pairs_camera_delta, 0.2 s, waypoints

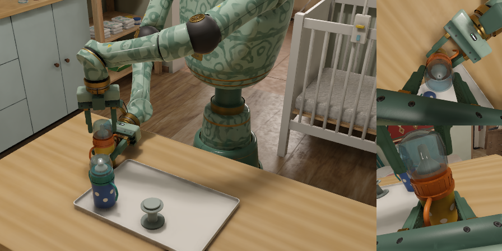R -245 80 1293, -42 62 -67, -91 -22 36, 53. L -243 5 1252, 0 87 50, 99 -7 12, 56. Base. Camera 763, 1 -87 -50

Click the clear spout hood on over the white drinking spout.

R: position x=+0 y=+0 z=+0 rotation rx=+0.0 ry=+0.0 rz=+0.1 grip=-10 | L: position x=+0 y=+4 z=+3 rotation rx=-0.1 ry=+0.0 rz=+0.1 grip=-15 | base forward=+0 left=+0 turn_left=+0.0
